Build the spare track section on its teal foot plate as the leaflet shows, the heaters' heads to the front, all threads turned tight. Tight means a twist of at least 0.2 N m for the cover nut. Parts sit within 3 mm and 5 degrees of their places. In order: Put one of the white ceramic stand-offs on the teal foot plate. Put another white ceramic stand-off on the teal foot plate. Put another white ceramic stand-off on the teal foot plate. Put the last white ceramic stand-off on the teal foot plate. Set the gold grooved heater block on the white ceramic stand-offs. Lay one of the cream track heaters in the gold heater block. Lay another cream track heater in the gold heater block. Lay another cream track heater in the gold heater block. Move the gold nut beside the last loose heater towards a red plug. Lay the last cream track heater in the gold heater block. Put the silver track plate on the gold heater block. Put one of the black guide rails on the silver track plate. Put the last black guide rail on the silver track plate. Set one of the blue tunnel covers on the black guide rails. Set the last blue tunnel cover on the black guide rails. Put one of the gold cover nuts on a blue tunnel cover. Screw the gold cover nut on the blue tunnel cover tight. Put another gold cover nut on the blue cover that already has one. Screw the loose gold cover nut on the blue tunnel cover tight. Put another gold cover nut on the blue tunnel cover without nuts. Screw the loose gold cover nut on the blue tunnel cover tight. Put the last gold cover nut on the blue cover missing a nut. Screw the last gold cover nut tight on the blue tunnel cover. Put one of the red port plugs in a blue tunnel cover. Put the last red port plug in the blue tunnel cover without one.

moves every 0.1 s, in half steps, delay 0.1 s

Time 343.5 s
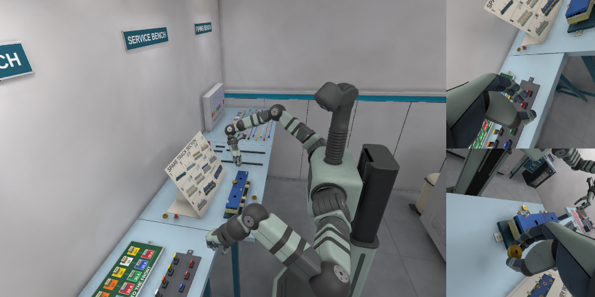C528 R514686545500600500532500405017t512524604i520554605m505553604r491535548e567610551 L486670388499600500575501434024t513479604i519443605m505443605r492466555e554638335

R540460410499436497500
R540468417499442497500r500501499
R529492440500458500500
R516516468500476500500
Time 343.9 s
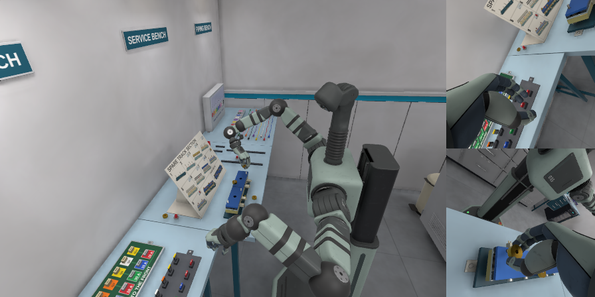C528 R521680529500600500566500425017t512524604i519554605m504553604r491536547e565601540 L486670388499600500575501434024t513479604i519443605m505443605r492466555e554638335

R508518490
R504506501498498499500
hold
hold
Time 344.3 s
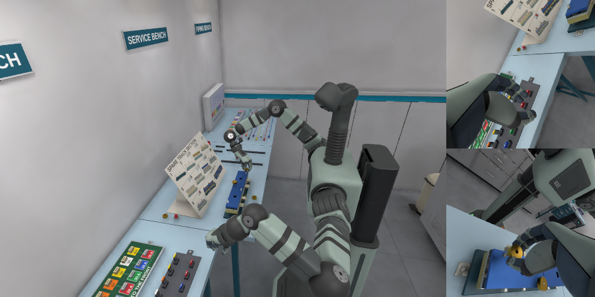C528 R522682527501600500571499429017t512524604i519554605m504553604r491536547e563600535 L486670389499600500575501434024t513479604i519443605m505443605r492466555e554638335

R504504500
R504510500499502502500
R504512501
R503510503
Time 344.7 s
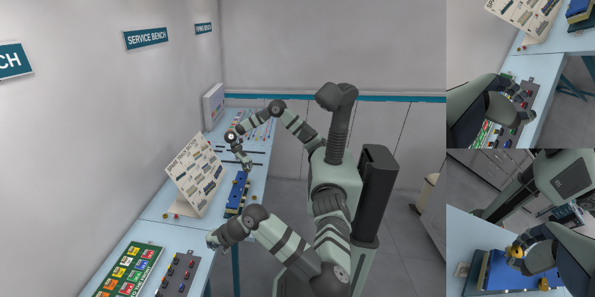C528 R522684526500600499570500429017t512524604i519554605m504553604r491536547e563601535 L486670388499600500575501434024t513479604i519443605m505443605r492466555e554638335

Rt502525490i498484494
hold
R501506503
hold
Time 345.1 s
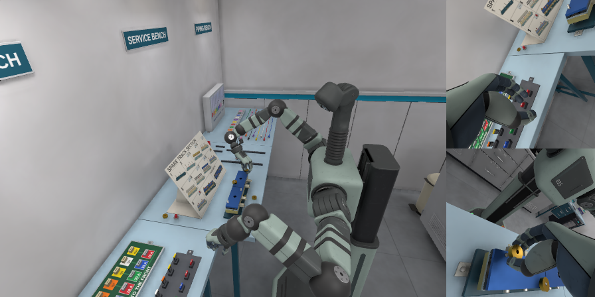C528 R522684526500600499570500429016t512525604i520554605m504553604r491536547e562601535 L486670388499600500575501434024t513479604i519443605m505443605r492466555e554638335

R503504503
R503496503
R501490503
R502492501502500501500
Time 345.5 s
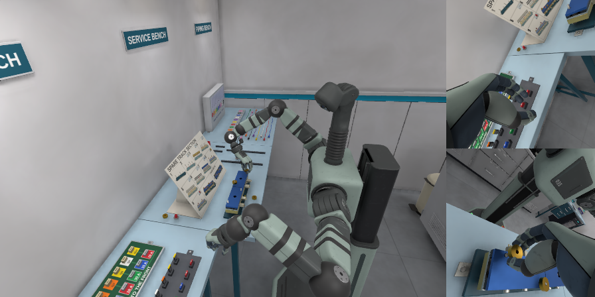C528 R522684526500600499570500429016t511525604i520554605m504553604r491536547e563601535 L486670388499600500575501434024t513479604i519443605m505443605r492466555e554638335

hold
R504498500500500500500
R504498501
hold
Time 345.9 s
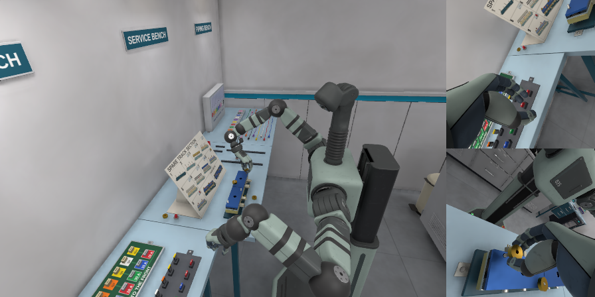C528 R522683526500600500570500429016t511525604i520554605m504553604r491536547e563600535 L486670388499600500575501434024t513479604i519443605m505443605r492466555e554638335

R503502503
R503506503
R503508503
R501508503
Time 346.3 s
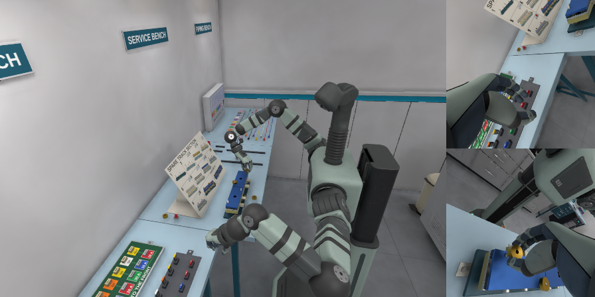C528 R522684527500600500570500429016t511525604i520554605m504553604r491536547e563601535 L486670388499600500575501434024t513479604i519443605m505443605r492466555e554638335

hold
hold
R504500501
hold
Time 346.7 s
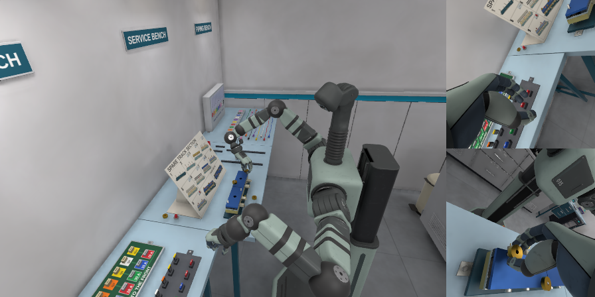C528 R522685527500600500570500429016t511525604i520554605m504553604r491536547e562601535 L486670388499600500575501434024t513479604i519443605m505443605r492466555e554638335

hold
hold
R502506501498500499500t504523491m501490496
R503512499498504499500t504522492m501491497e498508510
R502510501500528500500t504521493i498485495e515502527
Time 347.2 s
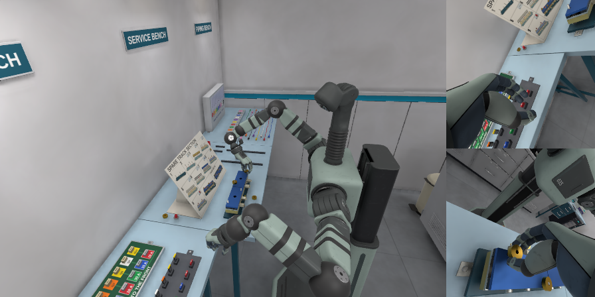C528 R522686527501600499569499428017t512524604i520554605m505554605r491536547e562602535 L486670388499600500575501434024t513479604i519443605m505443605r492466555e554638335

R502502501502558501500t503521493m500492497
R502500501500588500500t503520493i497486495m500492497
R502500501500608500500
R502500501500614500500m500493497
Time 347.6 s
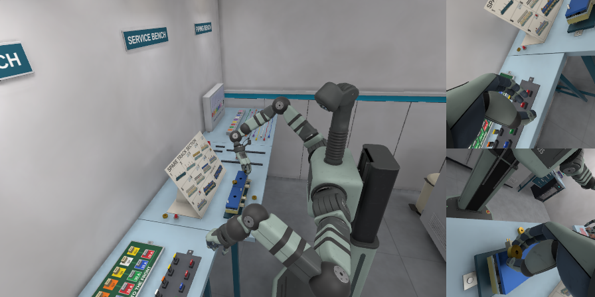C528 R522687526501600500526499403017t511524604i520554605m505553605r491536547e570600544 L486670388499600500575501434024t513479604i519443605m505443605r492466555e554638335

R502500501500614500500
R502500501500616500500
R500502500502616501500
R502502501502616501500
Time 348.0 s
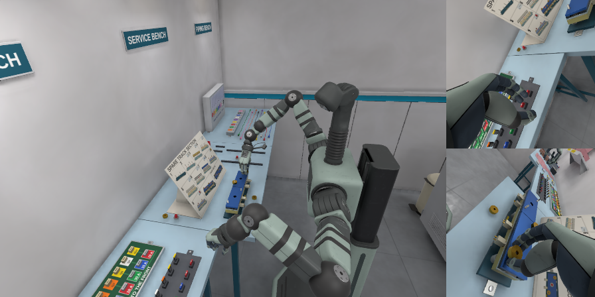C528 R522687526501600499442500418017t511523604i519554605m505553605r491536547e587596552 L486670388499600500575501434024t513479604i519443605m505443605r492466555e554638335

R502500501500614500500
R502502501500610500500e497464450
R502502501502604501500e479476454
R502502501502598501500e460488459
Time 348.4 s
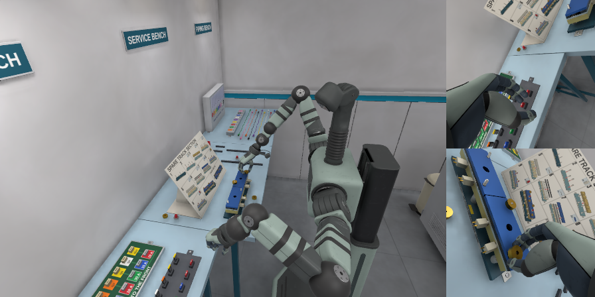C528 R522687526500600499400500499017t510524604i519554605m505554605r491536547e592587544 L486670388499600500575501434024t513479604i519443605m505443605r492466555e554638336

R502502501500594500500t506520494i498487496e440498456
R502500501500594500500e424500440
R502500501501600498500
R501502498501606498500e422500390
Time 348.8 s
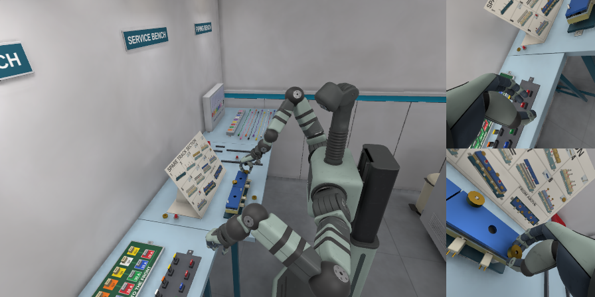C528 R522687527500600499418501558018t512523604i519554605m505553604r491536547e583587536 L486670388499600500575501434024t513479604i519443605m505443605r492466555e554638336

R501502498500610500500
R502502501499614502500
R502502501500616500500
R501502498500614500500
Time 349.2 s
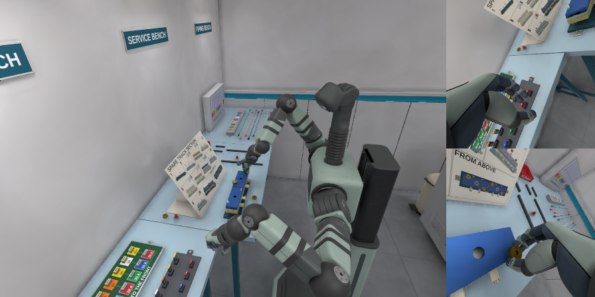C528 R522687527500600500500500600018t511523604i519554605m505553604r491536547e565591513 L486670388499600500575501434024t513479604i519443605m505443605r492466555e554638336

R501502498500598500500
R501502498500574500500t504516495i499490496m500495498e465532474
R500502500498542499500t501505499i500496499m500498500
R502500501498510499500t500499500i499500500m500500499
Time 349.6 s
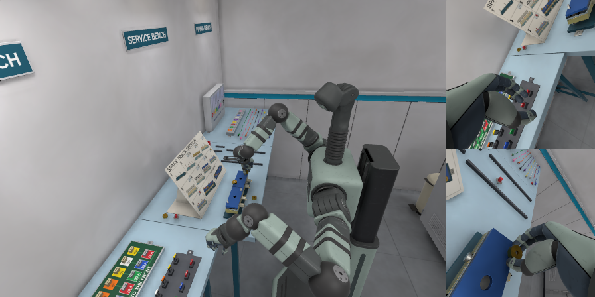C528 R522687527500600500553499585018t511524604i520555605m505554605r491536547e558597508 L486670388499600500575501434024t513479604i519443605m505443605r492466555e554638336

R502498501499474502500i499500500m500500499
R500498500499442502500t500499500i499500500
R502498501498414499500t500499500i500501500m500501500
R502498501498396499500t500497500i500502500m500502500
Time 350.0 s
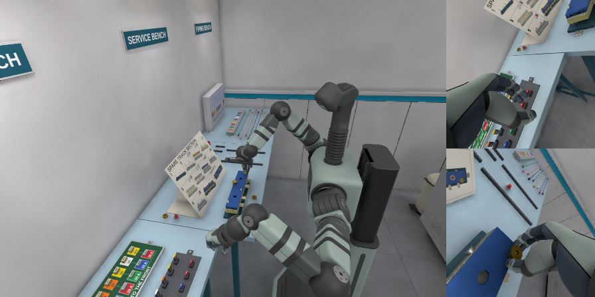C528 R522687527500600500517500598022t511521605i519556606m505556605r491536547e563592509 L486670388499600500575501434024t513479604i519443605m505443605r492466555e554638335

R502498501499390502500t501495500i500505500m500505501r500499502
R502500501499390502500t501497500i501504500m501505501r500499504
R501500503500390500500m501504500r500499504
R501500503500390500500m500501500r500499505
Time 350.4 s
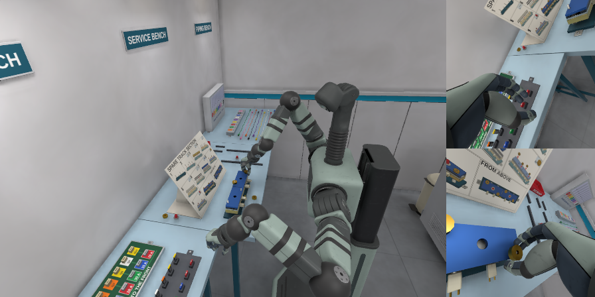C528 R522687526501600500438501579031t512518604i520561606m505561605r491535550e576585520 L486670388499600500575501434024t513479604i519443605m505443605r492466555e554638336

R501498503499398502500r500499504
R503498503499404502500m500499500r500499504e571534636
R503500503500406500500
R501500503500408500500
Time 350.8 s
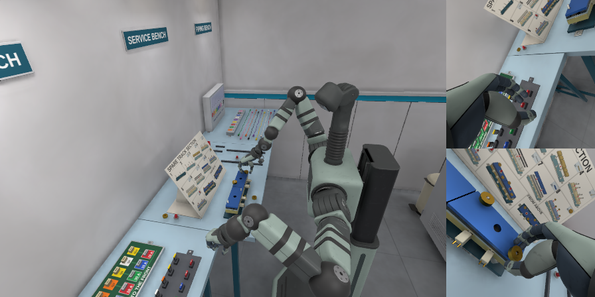C528 R522687526500600499403501524031t512518604i520561606m505561605r491534555e587587541 L486670388499600500575501434024t513479604i519443605m505443605r492466555e554638336

R502498501500406500500
R502498501502398501500
R502498501502390501500
R502500501500388500500
